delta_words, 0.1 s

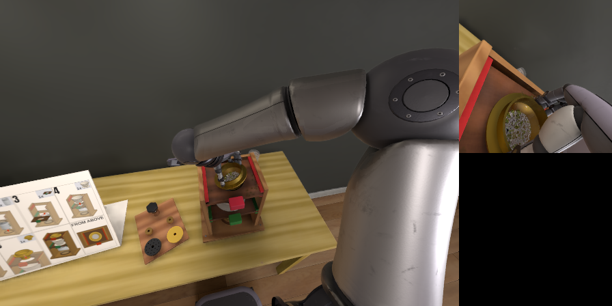R -3 391 305, 28 95 -11, 37 0 93, 75, tips 13 -8 103, 18 80 107, 3 78 105, -10 76 102. Base. Head -11 46. Camera 699, 0 72 70, 100 0 0

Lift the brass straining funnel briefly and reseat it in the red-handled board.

R left 2 up 4 away 1 tipnear 2 tipright 4 close 15t501536500i498480501m501485498r500501500 B500500500
